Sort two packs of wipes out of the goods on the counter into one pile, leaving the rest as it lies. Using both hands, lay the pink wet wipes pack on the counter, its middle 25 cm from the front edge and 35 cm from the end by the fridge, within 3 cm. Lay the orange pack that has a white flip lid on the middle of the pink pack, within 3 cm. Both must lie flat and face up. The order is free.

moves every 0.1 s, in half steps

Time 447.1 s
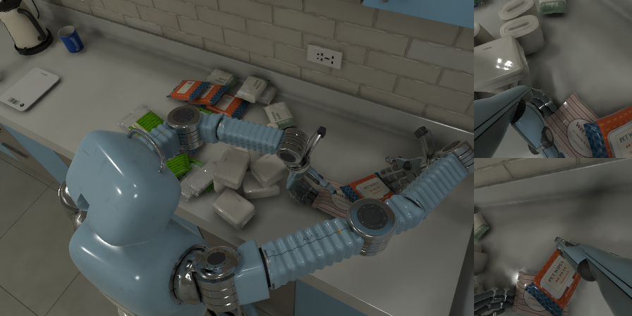C555 R565733383409536481522582552054t557640561i529704587m505718591r480706587l456676577e539681326 L527744383573551454535415460100t516469626i525353628m507353627r489352622l472349606e437688407

L475484468497502500500
L475490451496504499500
Rr500500501 L485496441494506497500
L496500438491508497500e508532486
L518502442491510497500e521534473
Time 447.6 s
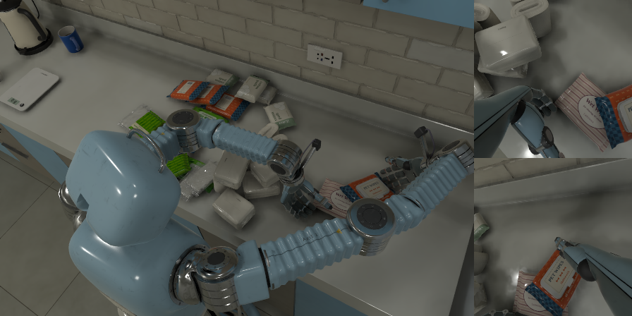C555 R564733383409536481522582552054t557640561i529704587m505718591r480706587l456676577e539681326 L524742368571548448531413463100t516469626i525353628m507353627r489352622l472349606e436691407

L537506450490512496500
L553506460490512496500
Rr500499501 L557506467490512496500
L559508471491510494500e539492457
L553508477493508496500e536480460
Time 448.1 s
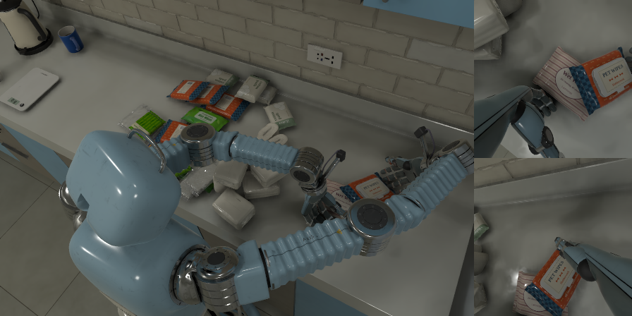C555 R565733383409536481522582552054t557640561i529704587m505718591r481706588l456676577e539681326 L538744357566540437525409468100t516469626i525353628m507353627r489352622l472349606e446694396

L539506488497506497500e526478470
R496498499 L525504500e515484481
R493496499499500504500 L513502504500500497500
R489496497497500506500
R483494497497500506500r500500501 L501502504i499500499m501498500
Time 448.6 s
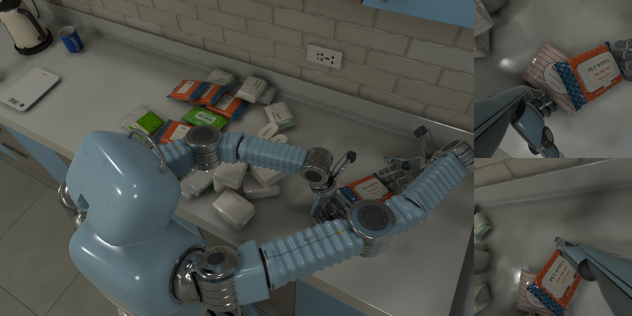C555 R563733383408534481520583551054t557640561i529704587m505718591r480706587l456676577e540681325 L543744356565539435524408469099t516469626i525353628m506354627r489352622l472349606e450690391

R483492495499500507500 L500502503m501497500
R483494495497500509500
R483496497496500507500 Li500499500
R484494496497500506500m500500501 Lm501497499
R486494495499500507500r500498503 Li501499500m501496499
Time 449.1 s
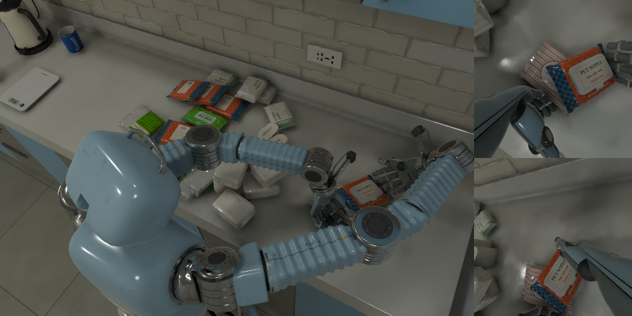C555 R559731381406529481516585550054t557640561i529704587m505718591r481707586l456676577e541681321 L543744356565539435524408469100t516469626i524352627m506354628r489352622l472349606e450690391

hold
hold
Rr499498503 Li501500500
R497500500499500501500m500500501
hold
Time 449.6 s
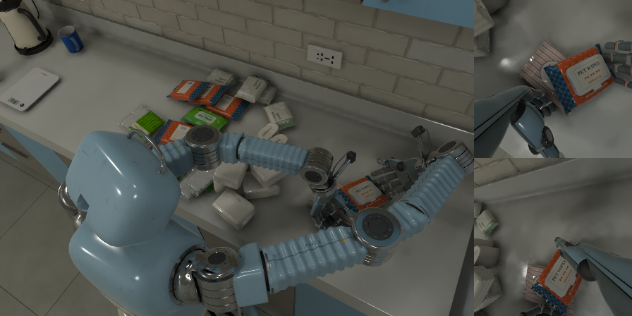C555 R558730381406528481515585550054t557640561i529704587m505718591r480706587l456676577e541681321 L543744356565539435524408469100t516469626i525352627m507353628r489352622l472349606e450690391

Li501500500m500496499
hold
hold
Rm500500499
Lm501496499
Rr500499503
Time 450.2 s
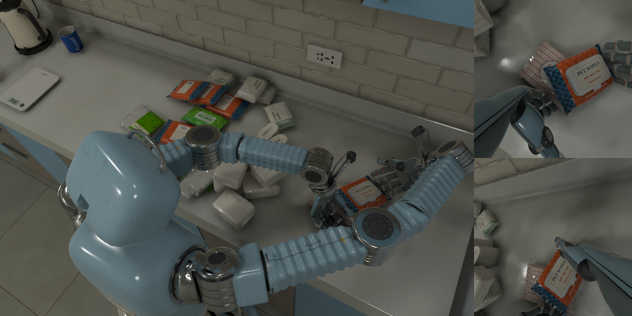C555 R558730381406528481515585550054t557640561i529704587m505718591r480706587l456676577e541681321 L543744356565539435524408469100t516469626i525352627m506353627r489352622l472349606e450690391

Li501501500
Rm500500501 Lm501495499
Rr500498503
hold
hold
hold
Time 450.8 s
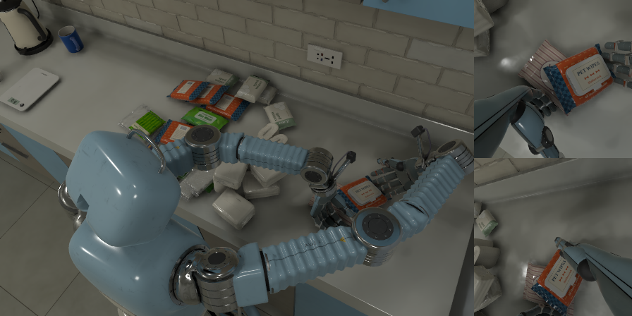C555 R558730381406528481515585550054t557640561i529704587m505718592r480706588l456676577e541681321 L543744356565539435524408469100t516469626i525353627m507353628r489352622l472349606e450690391

Lm500496499
Li501499501
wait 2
Rr501498502
hold
Li500500499
Rr500499501
hold
Rr499499501
hold
Rr499500502
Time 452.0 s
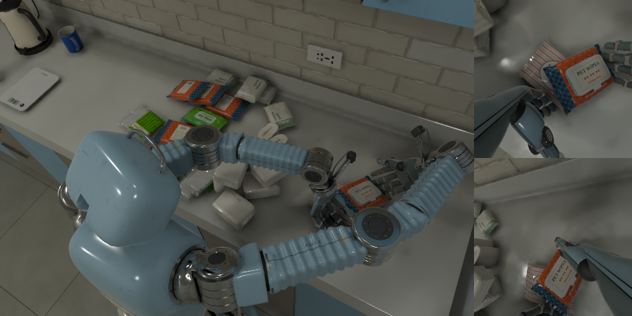C555 R558730381406528481515586550054t557640561i529704587m505718592r481705587l456676577e541681321 L543744356565539435524408469100t516469626i525353627m506353628r489352622l472349606e450690391

hold
hold
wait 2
Rr499498502
Lm501496498
hold
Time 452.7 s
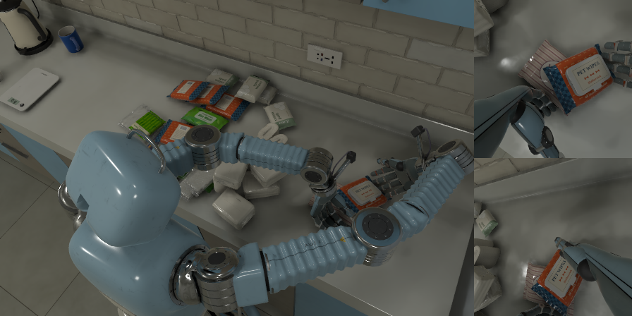C555 R558730381406528481515585550054t557640561i529704587m505718592r480706588l456676577e541681321 L543744356565539435524408469100t516469626i525353627m506353627r489352622l472349606e450690391

Rr500499502
hold
Lm500495499
hold
hold
Lm500495500
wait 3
R493496499499498501500
R490492499497496503500 Lm501496499
R489490497496494501500r500499502
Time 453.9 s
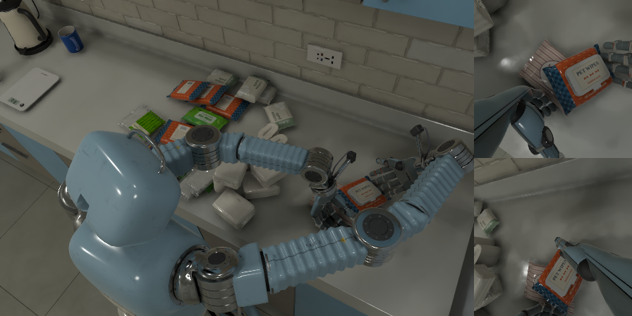C555 R557729381406527479514586549054t557640561i529704587m505718592r480706588l456676577e541681321 L543744356565539435524408469100t516469626i525353627m506352628r489352622l472349606e450690391

R486490497496492501500m500500499
R484490496496492501500
R484492496494494503500m500499500
R484490496494494503500 Lm500497499
R484490496496492504500m500499501
